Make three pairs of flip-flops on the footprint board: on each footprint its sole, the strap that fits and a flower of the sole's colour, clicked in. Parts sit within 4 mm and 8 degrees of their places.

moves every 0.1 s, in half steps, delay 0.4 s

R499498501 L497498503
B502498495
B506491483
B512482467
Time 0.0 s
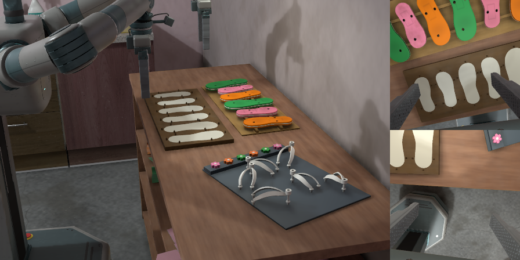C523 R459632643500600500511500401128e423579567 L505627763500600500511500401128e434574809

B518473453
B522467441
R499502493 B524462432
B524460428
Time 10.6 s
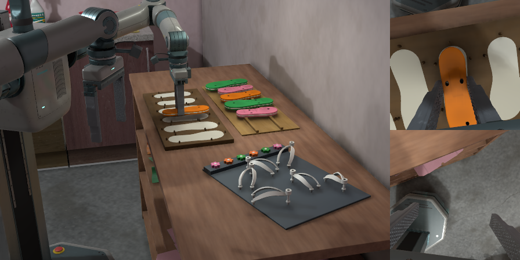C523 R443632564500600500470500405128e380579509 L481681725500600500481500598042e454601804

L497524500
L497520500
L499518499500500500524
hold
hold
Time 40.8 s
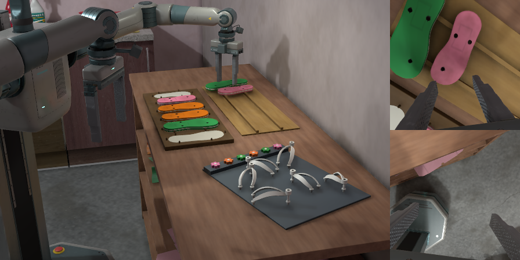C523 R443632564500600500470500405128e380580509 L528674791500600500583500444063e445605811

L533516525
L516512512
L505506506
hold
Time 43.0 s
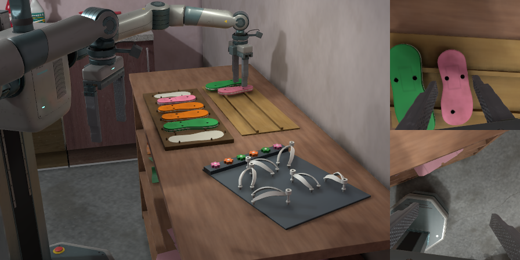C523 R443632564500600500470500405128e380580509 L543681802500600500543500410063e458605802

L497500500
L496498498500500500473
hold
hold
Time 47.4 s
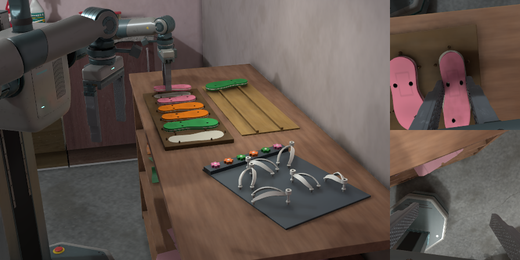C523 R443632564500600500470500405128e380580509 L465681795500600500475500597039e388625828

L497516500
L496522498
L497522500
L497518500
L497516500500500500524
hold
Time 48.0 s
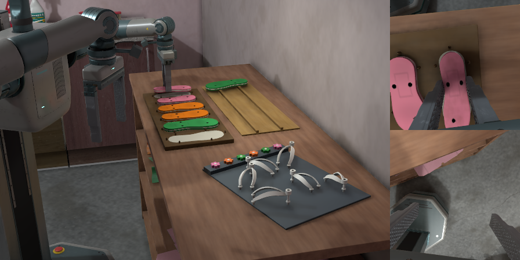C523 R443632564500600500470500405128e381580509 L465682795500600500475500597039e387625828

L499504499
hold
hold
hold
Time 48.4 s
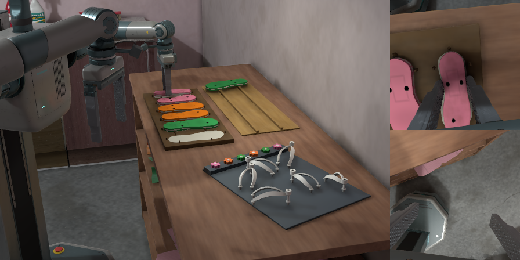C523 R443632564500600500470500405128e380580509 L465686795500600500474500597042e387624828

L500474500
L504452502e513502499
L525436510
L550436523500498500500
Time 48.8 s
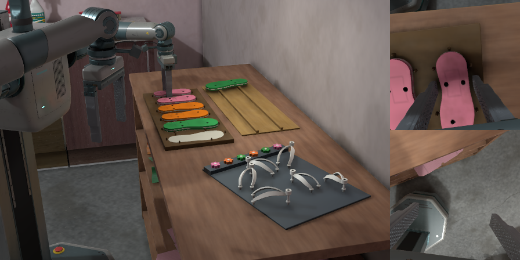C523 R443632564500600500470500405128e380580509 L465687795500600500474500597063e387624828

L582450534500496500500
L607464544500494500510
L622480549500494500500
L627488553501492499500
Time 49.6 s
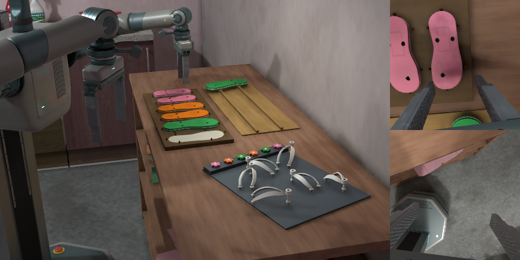C523 R443632564500600500470500405128e380580509 L485674804499600499471500596073e402619827

L626500554503494497500
L620500551503494497500
L605502546503494497500e608472438
L588506539
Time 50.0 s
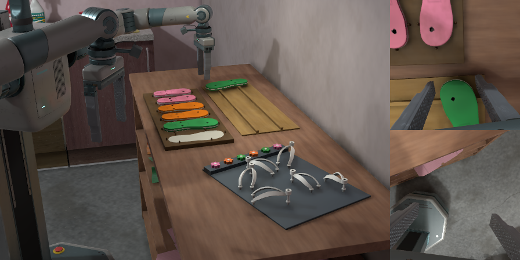C523 R443632564500600500470500405128e380580509 L507674813499600499467501594073e421613823

L564510529
L541516519
L521514511
hold
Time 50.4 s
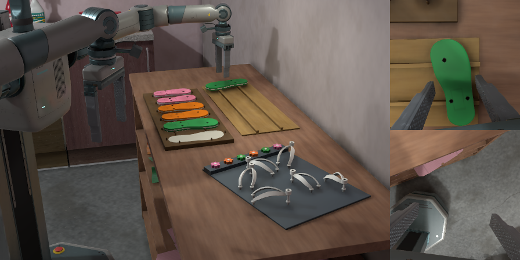C523 R443632564500600500470500405128e380580509 L527675821499600499464501593073e441609814

hold
L497498500
hold
hold
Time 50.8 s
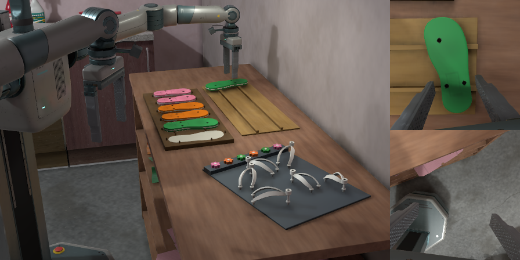C523 R443632564500600500470500405128e380580509 L534677825500600500463500593073e450607808

L497510500
L499522499
L499536499
L499540499
L496536498
L497526500
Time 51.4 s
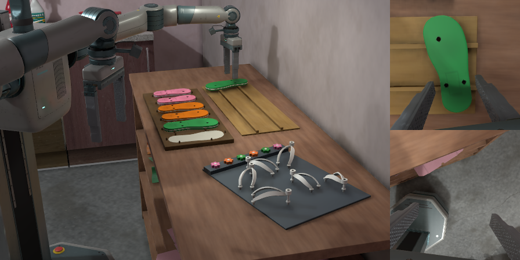C523 R443632564500600500470500405128e380580509 L534678825500600500463500593073e451607807

L496514498
hold
hold
L499498499500500500470
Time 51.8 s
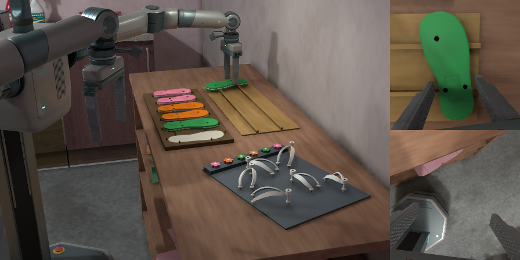C523 R443632564500600500470500405128e380580509 L534685825500600500463500593073e451609807

hold
hold
hold
hold
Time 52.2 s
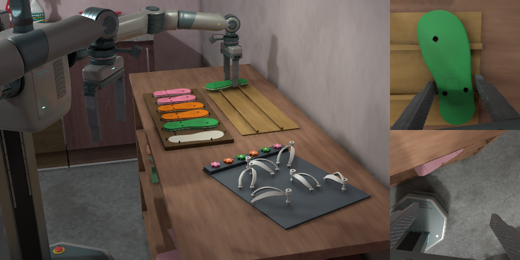C523 R443632564500600500470500405128e380580509 L534687825500600500463500593073e451610807

hold
hold
hold
L496474498500500500496
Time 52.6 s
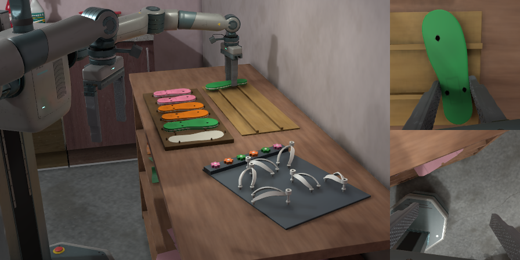C523 R443632564500600500470500405128e380580509 L534687825500600500463500593049e452610807

L495452494
L489434472499508499500
L480434445500518500500
L472448415500540500500
L465464397500560500500
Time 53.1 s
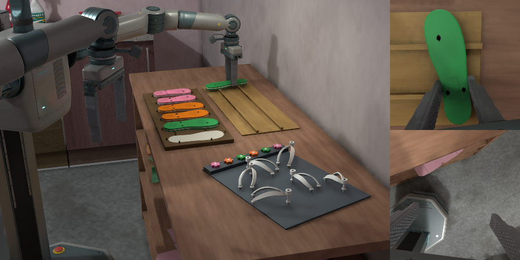C523 R443632564500600500470500405128e380580509 L534687825500600500463500593046e451610807

L463480386499576501500
L461488382499580501500
L460494377499582501500
L459498379499582501500
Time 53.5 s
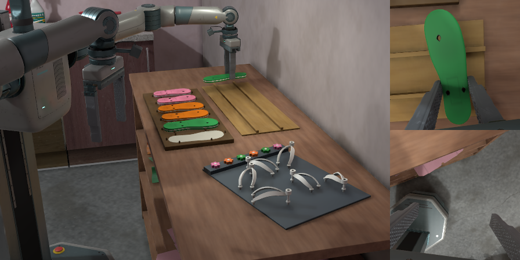C523 R443632564500600500470500405128e380580509 L532676818500600500472500596046e447608810

L459498379499584501500e503494497
L459498379499584501500e510492493
L460498377499584501500e513488491
L460498377499582501500
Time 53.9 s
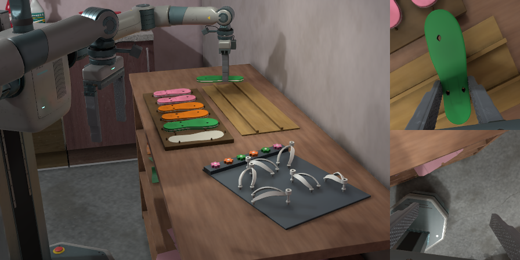C523 R443632564500600500470500405128e380580509 L527674798500600501517499599046e442608813

L462498379499582501500
L460498380499582501500
L460498380499584501500
L460498380499582501500
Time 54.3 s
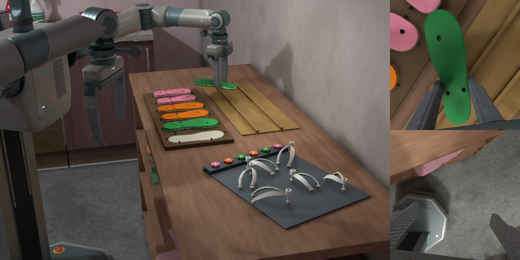C523 R443632564500600500470500405128e380580509 L520674778501600501561499579045e442607813

L460498380499582501500
L460498380499582501500e552486459
L460496380499582501500e557484452
L461496382499582501500e558480448
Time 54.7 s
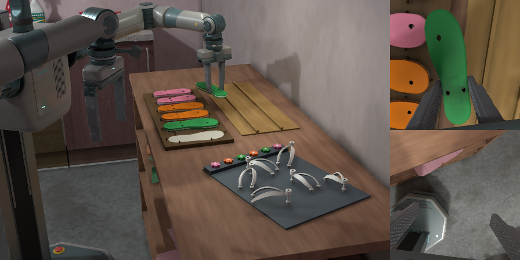C523 R443632564500600500470500405128e380580509 L514674758501600501591499541045e447606810

L461498382500582500500
L461498382500582500500
L460498380500582500500
L460498380499582501500
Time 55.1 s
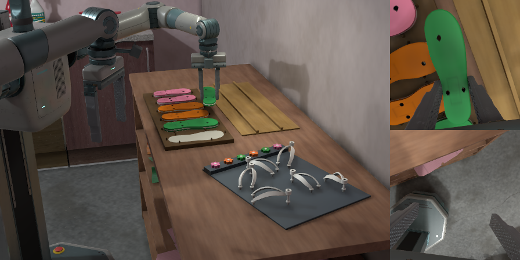C523 R443632564500600500470500405128e380579509 L509674740501600500600499500045e455604804

L460498380499582501500e566484414
L460498383499582501500
L461500382500582500500
L461504384500578500500
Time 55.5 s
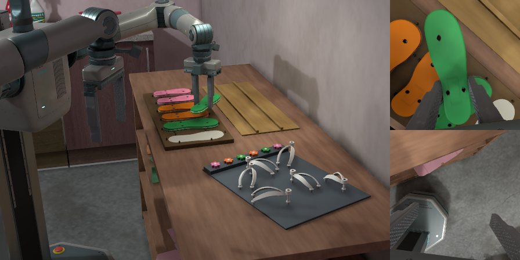C523 R443632564500600500470500405128e380580509 L502674717501600501586500448045e465602794

L464514393500566500500
L468522408500550500500e544504415
L477530435499530501500e530508438
L487534461
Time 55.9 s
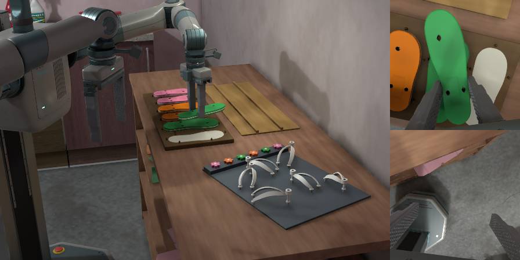C523 R443632564500600500470500405128e380580509 L497674700500600500557500418045e476599779

L492524483
L496514496499500499500
hold
hold
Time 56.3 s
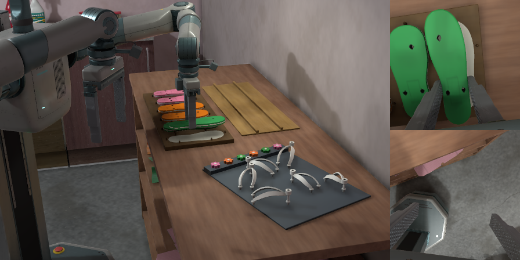C523 R443632564500600500470500405128e380580509 L491678681500600501521501402045e485600764

L499498501
hold
hold
hold
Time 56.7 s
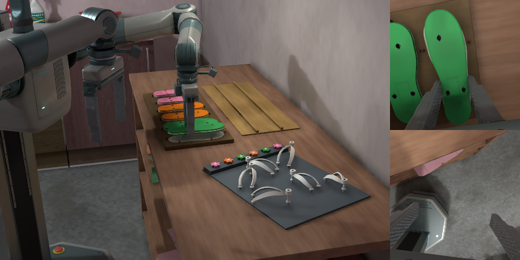C523 R443632564500600500470500405128e380580509 L490681678500600500519500402045e486601762

L500498503
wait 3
L497508503
L497516503
L497522503
L499522501
L499520501
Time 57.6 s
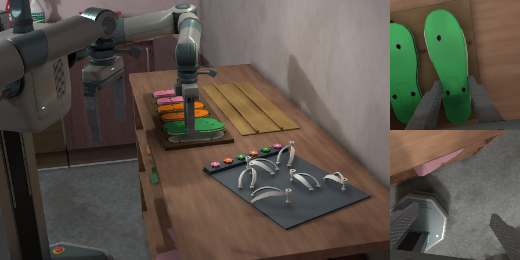C523 R443632564500600500470500405128e380580509 L491681678500600500519500402045e486601762

L499516501500500500525
L499510501
hold
hold
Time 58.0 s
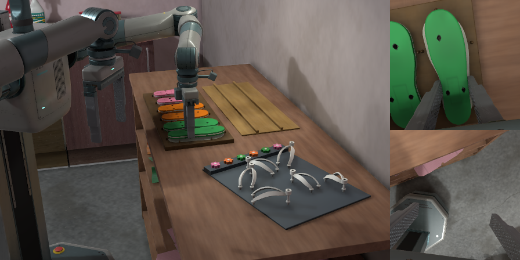C523 R443632564500600500470500405128e380580509 L490685679500600500519500402045e486603762

hold
hold
L499482501
L499462501
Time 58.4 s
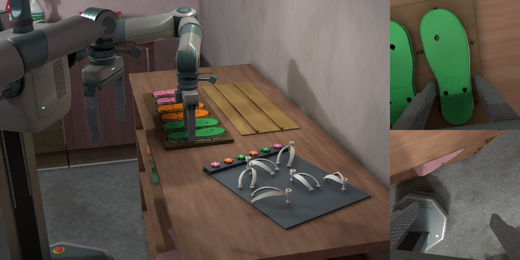C523 R443632564500600500470500405128e380580509 L490687679500600500519500402070e486605762

L499436501
L497422500
L497416500
L497422500e494456500
L499434501
L499448501
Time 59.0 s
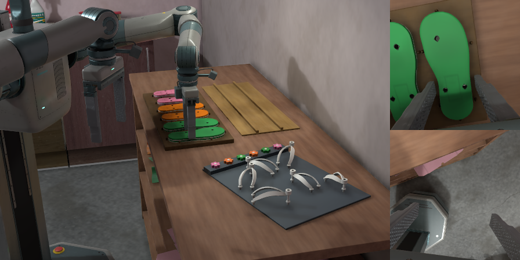C523 R443632564500600500470500405128e380580509 L490682679500600500519500402070e486602763

L499468501
hold
L499494501
hold
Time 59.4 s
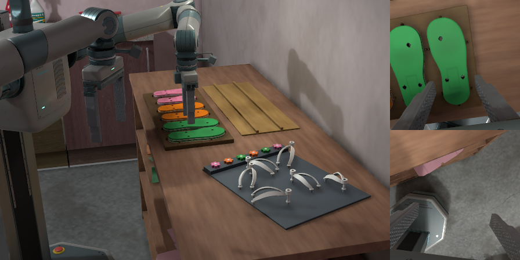C523 R443632564500600500470500405128e380580509 L490669679500600500519500402070e484595763

hold
B502498499
B506492496
B513483492
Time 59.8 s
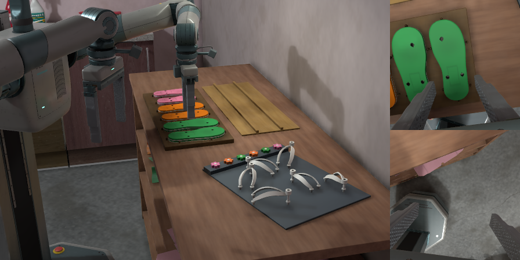C523 R443632564500600500470500405128e380580509 L490665679500600500519500402070e484593763

B520474488
B526465485
B531458482
B536452479
